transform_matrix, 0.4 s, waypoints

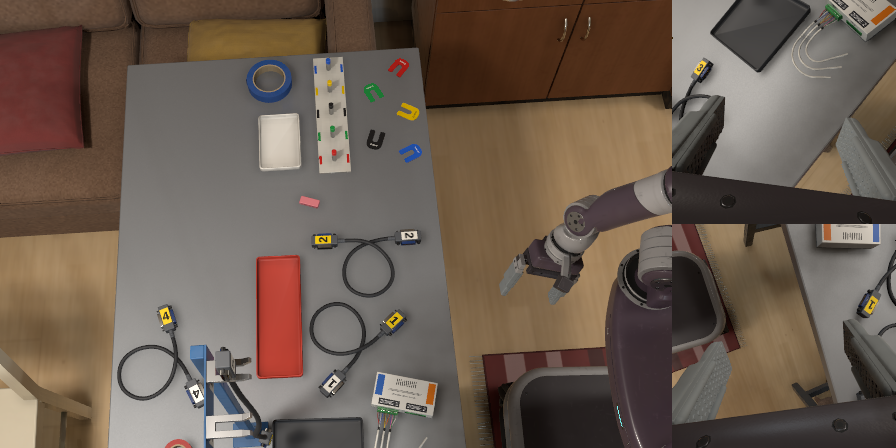R 304 -164 237, 32 30 -90, 95 -9 30, 94. L 422 249 238, 60 -32 -73, -76 -51 -40, 94. Base. Camera 655 372 1781, 1 -41 -91, -100 2 -2
right matrix: -0.007 0.948 0.317 0.304 0.951 -0.092 0.296 -0.164 0.310 0.304 -0.901 0.237; gripper: 0.094
left matrix: 0.248 -0.760 0.600 0.422 -0.795 -0.514 -0.323 0.249 0.554 -0.397 -0.732 0.238; gripper: 0.094
base: 0.000 0.000 0.000

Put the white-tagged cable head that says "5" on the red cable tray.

right matrix: -0.007 0.948 0.317 0.303 0.951 -0.092 0.296 -0.165 0.310 0.304 -0.901 0.242
left matrix: 0.248 -0.760 0.600 0.422 -0.795 -0.514 -0.323 0.249 0.554 -0.397 -0.732 0.245
